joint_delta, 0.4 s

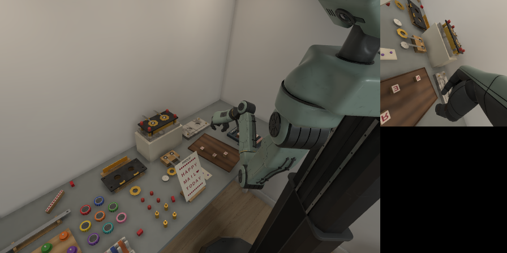R joints 91 14 108 31 -91 -73, 168 -547 166, -10 -36 -93, 96 -29 1, 15, tips 19 33 149, 20 80 150, 8 53 89, -13 48 80. Torso joints 754. Base. Camera 370 421 931, -2 -79 -62, -100 -1 5

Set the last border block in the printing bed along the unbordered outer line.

R498499502498501501501t500500500i500499500m500500500r500500500 B504500597
